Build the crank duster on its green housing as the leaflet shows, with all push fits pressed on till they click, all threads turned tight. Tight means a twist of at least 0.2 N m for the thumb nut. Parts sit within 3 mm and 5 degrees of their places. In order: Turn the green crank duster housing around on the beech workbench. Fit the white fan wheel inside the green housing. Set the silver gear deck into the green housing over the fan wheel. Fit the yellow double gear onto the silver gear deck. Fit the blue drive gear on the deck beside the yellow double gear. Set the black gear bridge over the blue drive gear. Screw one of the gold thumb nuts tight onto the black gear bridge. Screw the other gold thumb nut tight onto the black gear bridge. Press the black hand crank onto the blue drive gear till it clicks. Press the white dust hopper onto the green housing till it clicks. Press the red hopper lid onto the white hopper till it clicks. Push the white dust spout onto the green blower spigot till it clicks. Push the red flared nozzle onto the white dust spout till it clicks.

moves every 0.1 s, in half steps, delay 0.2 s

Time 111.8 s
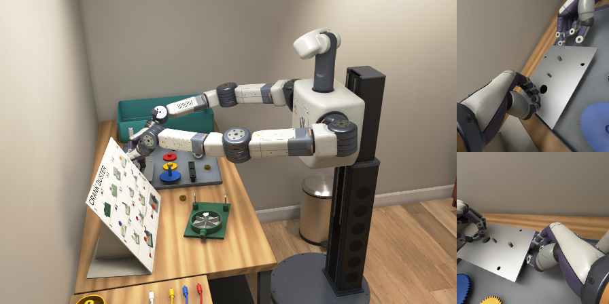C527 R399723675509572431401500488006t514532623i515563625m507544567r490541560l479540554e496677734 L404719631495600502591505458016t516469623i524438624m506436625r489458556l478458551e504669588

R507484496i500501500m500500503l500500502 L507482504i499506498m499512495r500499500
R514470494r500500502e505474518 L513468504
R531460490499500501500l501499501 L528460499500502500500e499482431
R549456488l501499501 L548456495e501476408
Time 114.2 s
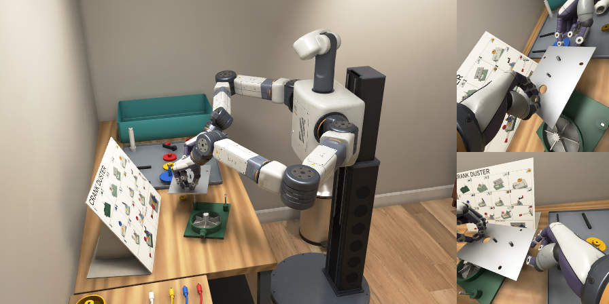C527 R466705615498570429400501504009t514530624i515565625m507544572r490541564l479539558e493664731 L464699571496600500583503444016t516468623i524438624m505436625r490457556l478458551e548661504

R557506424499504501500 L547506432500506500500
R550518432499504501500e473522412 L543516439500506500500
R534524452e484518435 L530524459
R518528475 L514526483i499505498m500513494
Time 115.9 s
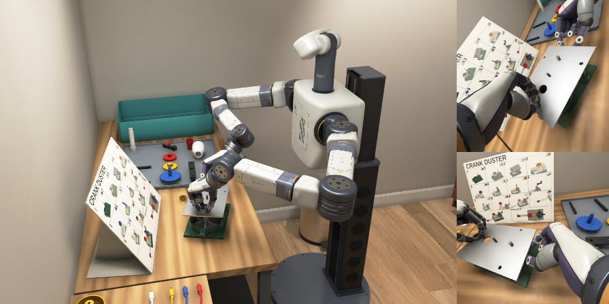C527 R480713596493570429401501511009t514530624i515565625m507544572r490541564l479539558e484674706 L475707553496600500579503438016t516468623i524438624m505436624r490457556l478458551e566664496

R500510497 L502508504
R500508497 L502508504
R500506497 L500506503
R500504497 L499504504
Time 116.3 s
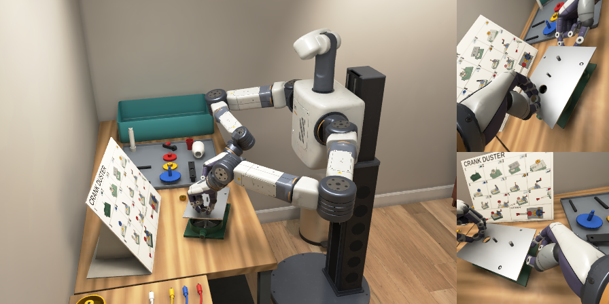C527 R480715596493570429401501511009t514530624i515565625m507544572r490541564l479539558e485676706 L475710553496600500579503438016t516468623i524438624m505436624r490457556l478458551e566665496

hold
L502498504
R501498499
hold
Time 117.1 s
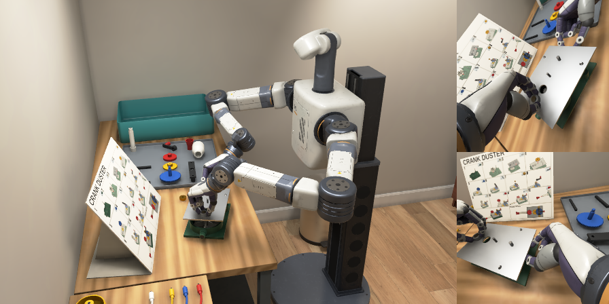C527 R480716596493570429401501511009t514530624i515565625m507544572r490541564l479539558e485676706 L475711553497600500579503438016t516468623i523438624m505436624r490457556l478458551e566665496

R500498497 L499498504
R500506497e498498496 L499506504
R500516497e500502494 L502516504
R500522497 L502522504
R501524499 L502522504
R501524499 L502524504
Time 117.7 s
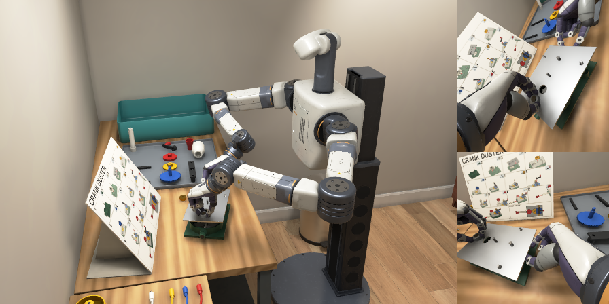C527 R480719596493570429401501511009t514530624i515565625m507544572r490541564l479539558e485677706 L475713553497600500579503438016t515468623i523438624m505436624r490457556l478458551e566666496

R500522497 L500522503
R500516497 L499518504
R499510499 L499512504
R499506499
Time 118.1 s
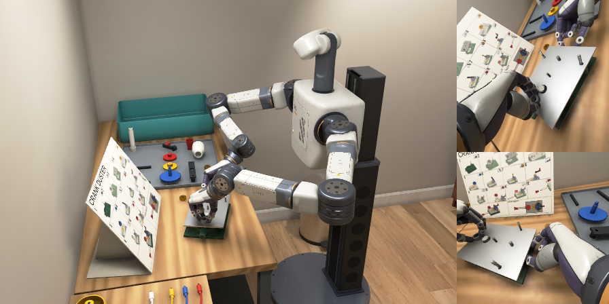C527 R480724596493570429401501511009t514530624i515565625m507544572r490541564l479539558e486681706 L475718553496600500579503438016t515468623i523438624m505436624r490457556l478458551e566668497

L502500504
Rt501499500l500500501
hold
R501498499 Lt501484494i499504499m500510495
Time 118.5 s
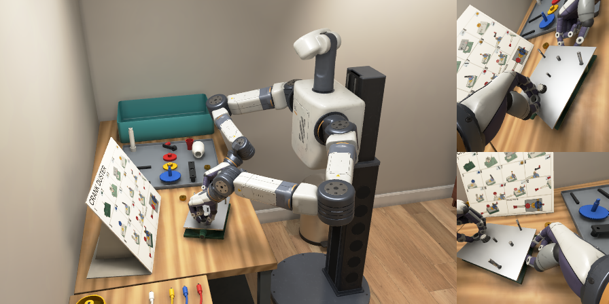C527 R480725596493570429401501511010t514529624i515565625m507544572r490541564l479539558e486682706 L475719553496600500579503438016t515468623i523438624m505436624r490457556l478458551e566668497

R503498506 Lt500494499i500501500m500504499
R502496513e500490511 L500498503t500501500i500499500m500499500
R501488520501500501500 L500484503t500503500i500497500m500497500
R502478524t500499500i500501500m499500502r500499501l500500501 L501470501t500504500i500495500m500495500
R504472525 L500460500t500508500i500493500m500493500r500502503l501502504
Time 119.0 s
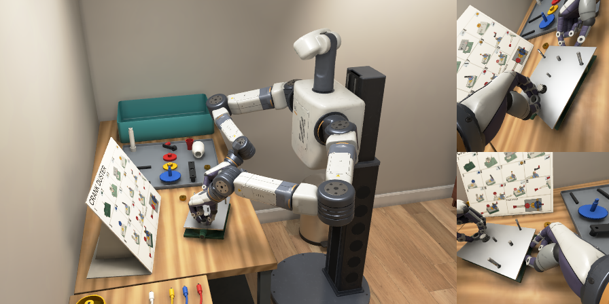C527 R480724598493570429401501511010t515529624i515565625m507544572r490541565l479539559e486680708 L475719553496600500579503438019t515470623i523437624m505435625r490457556l478458551e566667497

R501472523r500500501 L500464500t500507501i500494501m501495501r500501503l500501503
R502484513m500500501 L500478500i500496501r500502506l501502506
Li500498501l500501503
Li500499500l500500503
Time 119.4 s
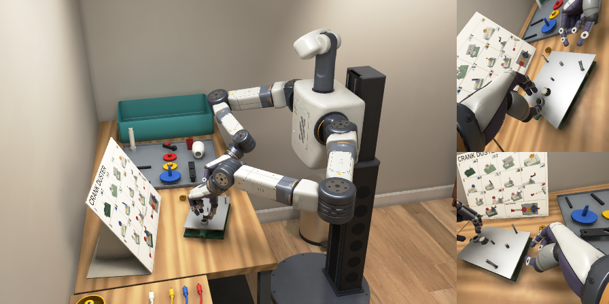C527 R481719603492570429401500511012t515528624i515566625m506543574r490540566l478539560e487677713 L475712553496600500579503438033t515478624i523430625m506429625r490458559l478460554e566666496

Lr500500502l500500502
Lm500499500r500500502l501501502
Rt500495501i500506501m500500504 Lr500500502l501501502
Rt500483503i500519503m499505522 Lr500500502
Rt500473502i505530501m498527543
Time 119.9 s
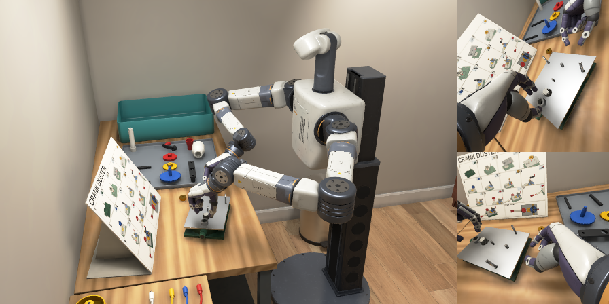C527 R481719603492570429401500511012t515528624i515566625m506543574r490540566l478539560e487677713 L475711553496600500579503438035t515479624i523428625m506428625r490459564l478461558e566666496

Rt500467498i506528498m498551544
Rt500475496i506521496m501552527
Ri505511497m502534509
Ri503505499m502519501
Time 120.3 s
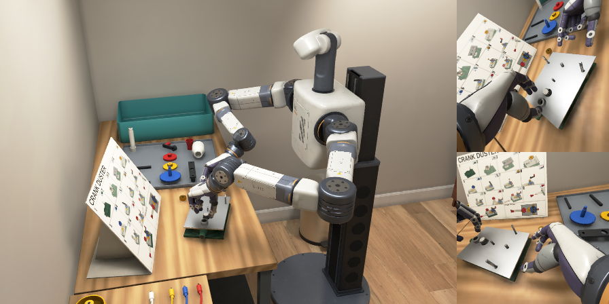C527 R481719603492570429401500511076t515497625i520598626m504579623r490540566l478539560e487677713 L475711553496600500579503438036t515479624i523428625m506427625r490459565l478461559e566666496

hold
Rm500505499
Rm500501499
R497500503t500511501i500495501m500494499 L501500499t500502500i500497500m500498500
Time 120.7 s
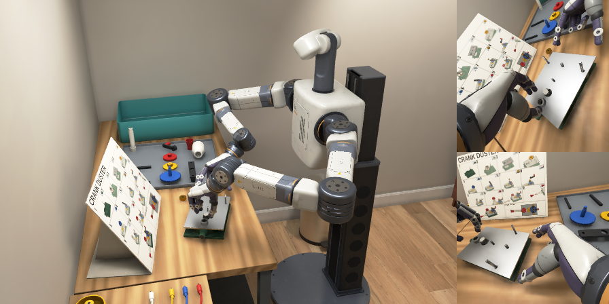C527 R481719603492570429401500511096t515488623i524606624m506606626r490540566l478539560e487677713 L475711553496600500579503438036t515479624i523428625m506427625r490459565l478461559e566666496

R489496515504500498500t500517502i500488501m500488500 L507496487
R478494526510498498500t500516501i500486501m500488500e502472527 L513492471
R465490544517496499500t500513500i500489500m500488500e506454541 L524486451
R453488560523494499500t500511500i500489500m500488500e512440555 L532480434501502499500
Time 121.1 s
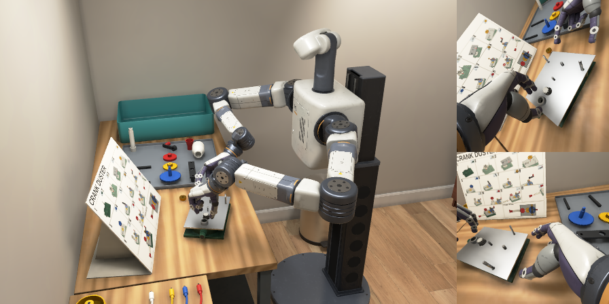C527 R479718606493573431401500510077t515502625i524594626m506596625r490540566l478539560e487674716 L477711550496600500579503438040t515480624i523426625m506425625r490459565l478461559e569665496

R443486573527492500500t500512500i500489500m500488500e521440560 L538476421
R439484580530492500500t500505500i500489500m500488500e523442560 L542476414500502497500
R436484583530492500500t500503500i500490500m500490500e529442554 L543476409
R435486582531492502500t500502500i500495500m500495500e527450547 L542476411500500497500e549492497
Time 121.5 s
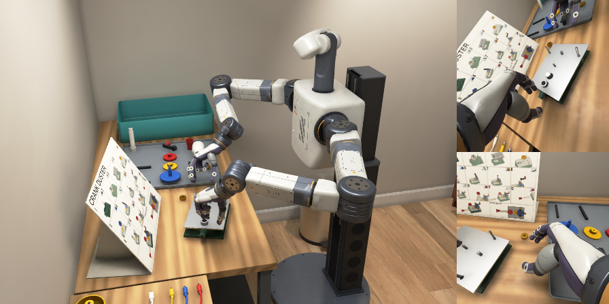C527 R468716621496584446400499505050t515515624i524581626m506581625r490540566l478539560e491662728 L484706534497600501578503437040t515480624i523425625m506425625r490459565l478461559e581663494

R435484579531492502500t500503500i500497500m500497500e525456537 L537478422500500497500e541486500
R436484580531492502500t500503500e524462533 L532482434500500497500
R438486581530492503500t501503500i500497500m500497500e524468530 L522490452
R436486580531492505500t501510499i499494499m500494499r500500498l501500498 L513492471
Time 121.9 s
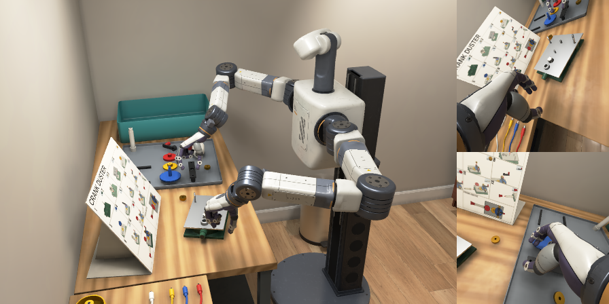C527 R454713640498594466400498499042t515517624i524575626m506575625r490540566l478539560e497653737 L493702517499600501578501437040t515480624i523425625m506425625r490459565l478461559e591661493

R436488580531492505500t500501500i500500499m501500500r500500501l501500500 L505496486499502499500
R438488579531492505500i500502500m500502500r500500501 L501498493
R443498573528492505500l500500501
R453510560523492505500e506492505 L500500500
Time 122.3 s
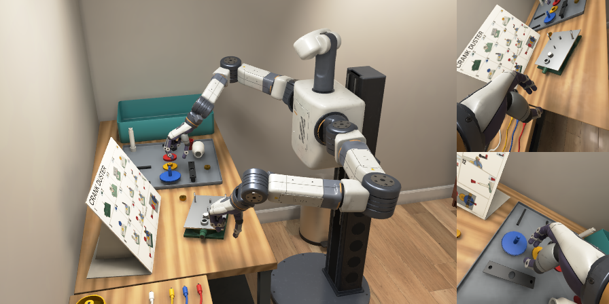C527 R441711658497599488400496492037t515521624i523573625m506573625r490540566l479539559e501648741 L494700513499600500577501437040t515480624i523425625m506425625r490459565l478461559e592661493

R470518538514496502500
R486522515507498501500
R497518503
R500510500
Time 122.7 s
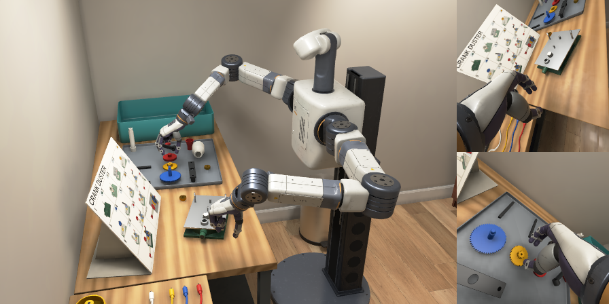C527 R434714667496600499401496488040t515519624i524574625m506575625r490540566l479539560e501648742 L494700513499600500577501437040t515480624i523425625m506425625r490459565l478461559e592661493

R500504500
hold
hold
hold
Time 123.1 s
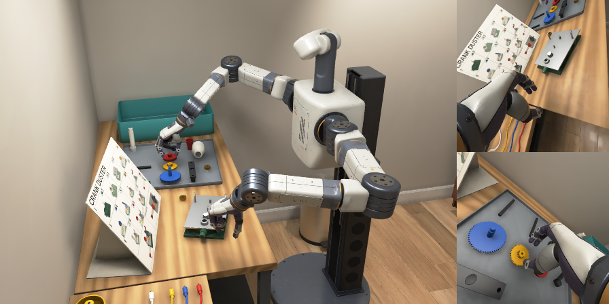C527 R434715667496600499401496488040t515519624i524574625m506575625r490540566l479539560e501649741 L494700513500600500577501437040t515480624i523425625m506425625r490459565l478461559e592661493

hold
R501514499
R500528497
R499540499
R497542500t500506500i500495500m500495500
R500538500
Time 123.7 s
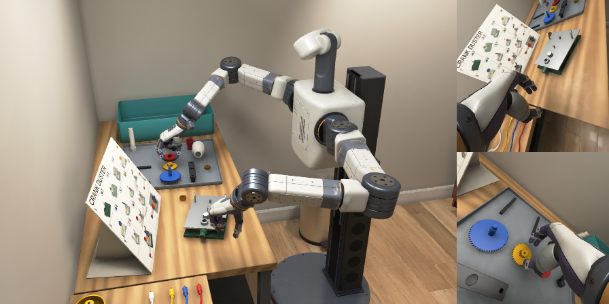C527 R433720667496600499401496488040t515519624i524574625m506575625r490540566l479539560e500651741 L494700513500600500577501437040t515480624i523425625m506425625r490459565l478461559e592661493

R499530499t500506500i500495500m500495500
R497518500t500502500i500499500m500499500
Rt500506498i500497499m500497499r500500499l500500499
R501502501t500502500i500498500m500499500
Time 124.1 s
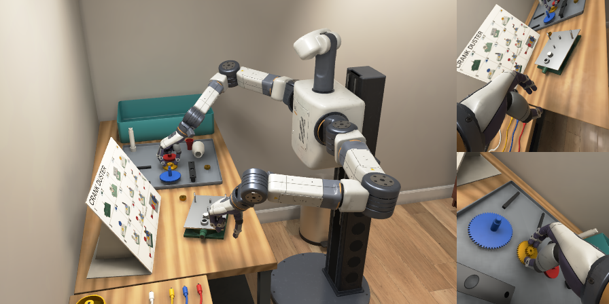C527 R433727667496600499401495488029t515525625i524569625m506569625r490540566l479539560e499654740 L494700513500600500577501437040t515480624i523425625m506425625r490459565l478461559e592661493

Rt501507498i500496499m500497499r500500498
Rt501510498i499495499m500495499r500500497l501500497
Rt501512497i499494498m500494498
Rr500500497
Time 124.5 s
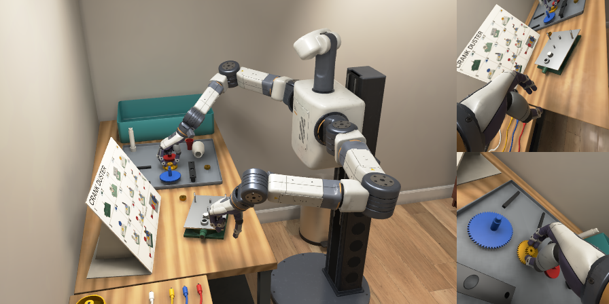C527 R433727667496600499401496488018t516532623i523565624m506566624r490540564l479539558e499654740 L494700513499600500577501437040t515480624i523425625m506425625r490459565l478461559e592661493

Rt500504499i500496500m500498500r500500497l501500498
Ri500496500m500498500l500500498
Rt500504499m500497500r500500497l500500498
R501498499t500506499i500495499m500496499l500500498
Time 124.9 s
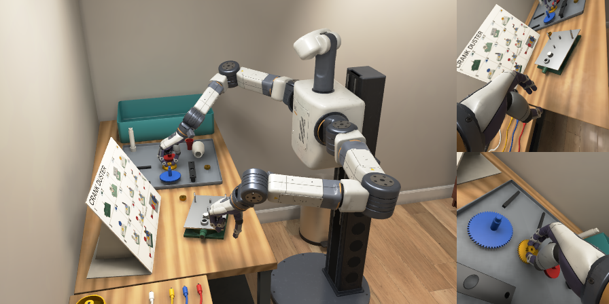C527 R433727667496600499401496488013t516535622i523563625m506564624r491540561l479539555e499654740 L494700513500600500577501437040t515480624i523425625m506425625r490459565l478461559e592661493

R501484496r500501497l500501498e500484497
R505466488t501507498
R514448470t501509498i499495499m500496499r499501498l500501499
R522436450t501509497r499501499l500501499
